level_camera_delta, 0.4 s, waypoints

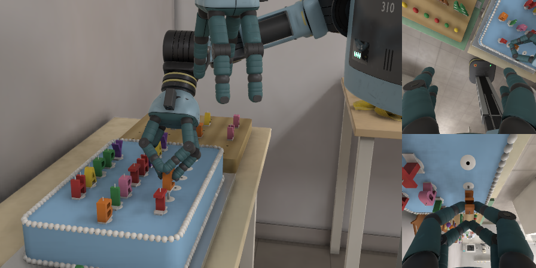R -55 318 774, -12 81 -58, 98 0 -21, 7, tips 19 -11 130, 19 13 130, -19 5 128, -19 -5 128. L 30 129 608, 0 100 0, -20 0 98, 112, tips 19 66 131, 19 -66 131, -19 -66 131, -19 66 131. Base. Camera 1314, 0 31 95, 100 -1 0

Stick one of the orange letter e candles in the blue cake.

R499516500500500500493t500519490i500467479m500476485r500524484 L500500500500500500500 B500500500
